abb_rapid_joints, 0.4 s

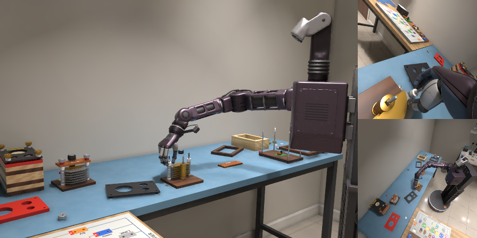R joints 85 22 -101 67 114 -44 -38, 579 10 87, -1 1 -100, 31 95 1, 29, tips 13 19 104, 20 60 105, 6 60 105, -8 34 55, -18 32 50. Torso joints 646. Base. Camera 31 1162 455, 40 -90 -15, -91 -41 1
MoveAbsJ [85.2,21.8,-101.2,67.4,114.3,-44.4,-38.1], vmax, fine, tool0;
g_MoveTo 29.1;
Set_thumb [12.8,18.5,104.2];
Set_index [19.9,60.1,105.2];
Set_middle [5.5,60.4,104.9];
Set_ring [-8.1,33.7,54.9];
Set_little [-17.9,32.5,50.1];
Set_torso [645.7];
Set_base [0.0,0.0,0.0];

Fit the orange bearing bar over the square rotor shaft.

MoveAbsJ [87.2,22.4,-100.6,68.7,114.3,-46.0,-36.5], vmax, fine, tool0;
g_MoveTo 29.0;
Set_thumb [12.9,18.6,104.2];
Set_index [19.9,60.0,105.2];
Set_middle [5.5,60.8,105.0];
Set_ring [-8.6,33.7,55.8];
Set_little [-17.7,32.5,50.2];
Set_base [0.0,-0.2,0.0];
